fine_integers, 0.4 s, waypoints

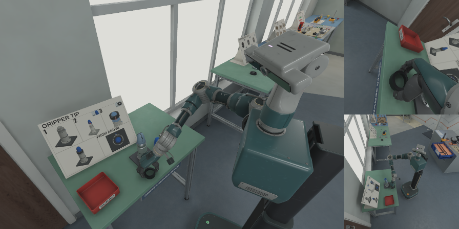R 479 31 14, 1 0 -100, 70 71 1, 52, tips 14 9 124, 24 78 125, 5 76 125, -10 43 56, -22 41 51. Base. Camera 148 474 844, 33 -71 -63, -90 -43 1
47865,3084,1414,11917,28994,89,5230,1365,925,12404,2382,7758,12527,536,7552,12513,-998,4330,5578,-2170,4140,5089,0,0,0

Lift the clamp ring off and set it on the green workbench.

47387,2469,3678,12668,28976,125,6673,1464,204,12406,2390,8794,12529,535,8697,12512,-998,4130,5778,-2096,4053,5167,-11,4,-1
